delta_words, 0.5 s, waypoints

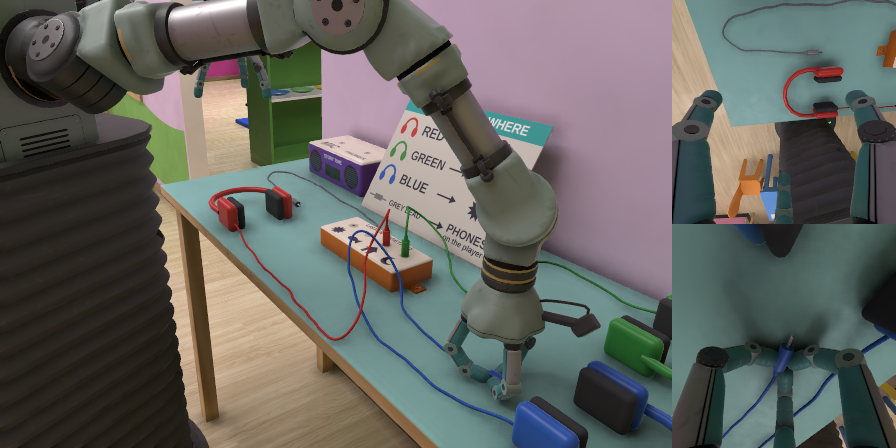R 197 457 540, 0 100 1, -83 0 -56, 10, tips 0 -16 132, 9 7 131, -10 7 131. L -211 200 1169, 0 100 0, 84 0 -55, 142, tips 0 82 147, 71 -41 147, -71 -41 147. Camera 1196, 0 40 92, 100 0 0

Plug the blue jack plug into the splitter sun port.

R up 74 away 23 tipaway 2 cw 6 tipleft 1 close 10t500509494i501495498m501493497 L right 0
